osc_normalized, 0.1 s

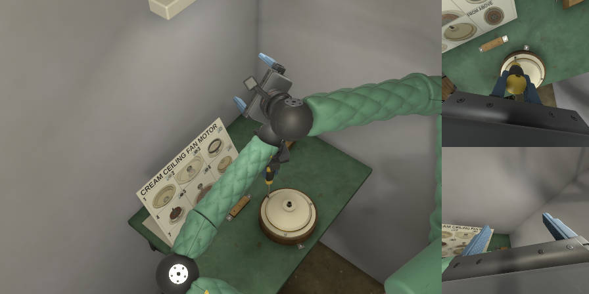R 660 40 1617, 89 -35 -31, -2 -69 72, 110. L 670 -69 1089, 1 0 -100, -47 -88 0, 31. Camera 117 604 2392, 46 -39 -80, -68 -73 -4

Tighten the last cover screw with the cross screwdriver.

[0.000, 0.001, 0.000, 0.000, 0.000, 0.000, -1.00, 0.000, 0.001, 0.000, 0.000, 0.000, -0.005, 0.64]
